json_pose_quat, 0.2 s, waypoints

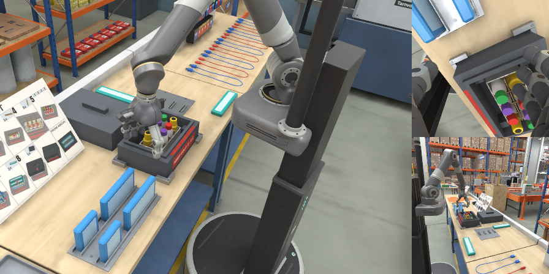R 336 394 170, 3 0 -100, 96 -27 3, 111, tips 0 -72 177, 30 64 178, 0 62 178, -30 63 178. Base. Camera -308 1117 965, 39 -69 -61, -81 -57 12
{"arm": {"position": [0.336, 0.394, 0.170], "rotation": [0.009, 0.796, 0.605, 0.010], "gripper": 0.111, "thumb": [0.000, -0.072, 0.177], "index": [0.030, 0.064, 0.178], "middle": [0.000, 0.062, 0.178], "ring": [-0.030, 0.063, 0.178]}, "base": [0.000, 0.000, 0.000]}

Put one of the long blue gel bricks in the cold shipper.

{"arm": {"position": [0.309, 0.431, 0.164], "rotation": [0.012, 0.753, 0.657, 0.013], "gripper": 0.093, "thumb": [0.000, -0.063, 0.176], "index": [0.030, 0.053, 0.178], "middle": [0.000, 0.050, 0.178], "ring": [-0.030, 0.050, 0.178]}}
